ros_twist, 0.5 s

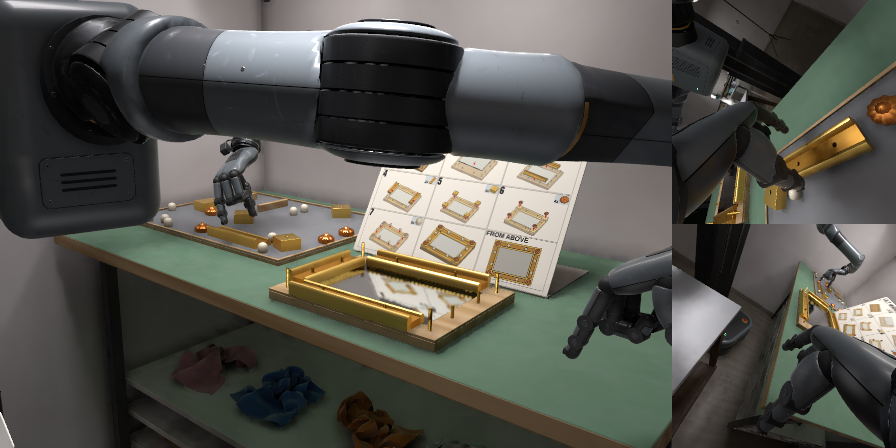R 456 -525 104, -1 1 -100, -10 100 1, 71, tips 17 -13 122, 29 105 124, 6 43 75, -13 40 67. L 462 386 72, 12 -32 -94, 88 47 -5, 45, tips 17 -6 126, 27 -91 127, 6 -44 74, -13 -40 67. Base. Camera -112 -860 393, 53 81 -25, 84 -55 1

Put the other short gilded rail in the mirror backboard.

right_twist: {linear: {x: 0.000, y: 0.000, z: 0.000}, angular: {x: 0.00, y: 0.00, z: 0.00}}
right_gripper: {position: 0.070}
right_thumb: {thumb_x: 0.000, thumb_y: 0.000, thumb_z: 0.000}
right_index: {index_x: 0.000, index_y: 0.000, index_z: 0.000}
right_middle: {middle_x: 0.000, middle_y: 0.000, middle_z: 0.000}
right_ring: {ring_x: 0.000, ring_y: 0.000, ring_z: 0.000}
left_twist: {linear: {x: 0.000, y: 0.000, z: 0.000}, angular: {x: 0.00, y: 0.00, z: 0.00}}
left_gripper: {position: 0.071}
left_thumb: {thumb_x: -0.002, thumb_y: 0.018, thumb_z: -0.006}
left_index: {index_x: -0.001, index_y: -0.009, index_z: -0.003}
left_middle: {middle_x: 0.000, middle_y: 0.000, middle_z: 0.000}
left_ring: {ring_x: 0.000, ring_y: 0.000, ring_z: 0.000}
cmd_vel: {linear: {x: 0.000, y: 0.000}, angular: {z: 0.000}}
